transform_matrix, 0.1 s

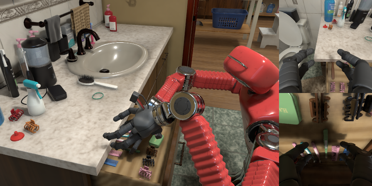R 661 182 668, 45 -2 -89, 5 100 0, 83, tips 19 -52 147, 18 47 146, -18 47 146, -18 -47 146. L 629 420 937, 85 0 -53, 0 -100 0, 62, tips 18 39 147, 18 -39 147, -18 -39 147, -18 39 147. Camera 413 917 1392, 23 -82 -52, -96 -27 -1
right matrix: -0.891 0.049 0.452 0.661 0.043 0.999 -0.023 0.182 -0.452 -0.001 -0.892 0.668; gripper: 0.083; thumb: 0.019 -0.052 0.147; index: 0.018 0.047 0.146; middle: -0.018 0.047 0.146; ring: -0.018 -0.047 0.146
left matrix: 0.534 -0.001 0.845 0.629 -0.001 -1.000 0.000 0.420 0.845 -0.001 -0.534 0.937; gripper: 0.062; thumb: 0.018 0.039 0.147; index: 0.018 -0.039 0.147; middle: -0.018 -0.039 0.147; ring: -0.018 0.039 0.147

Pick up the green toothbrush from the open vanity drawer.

right matrix: -0.892 0.050 0.449 0.664 0.044 0.999 -0.024 0.182 -0.449 -0.002 -0.893 0.668; gripper: 0.066; thumb: 0.019 -0.044 0.147; index: 0.018 0.035 0.135; middle: -0.018 0.036 0.135; ring: -0.018 -0.036 0.135
left gripper: 0.063
